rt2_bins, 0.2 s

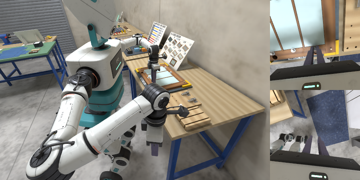R 371 -365 135, 0 0 -100, 0 -100 0, 24. L 328 271 43, -1 0 -100, 44 -90 0, 13. Base. Camera 379 -660 629, -18 79 -58, 98 17 -7

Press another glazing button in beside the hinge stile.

0 128 128 128 128 128 128 207 128 128 124 128 128 128 255 128 128 128
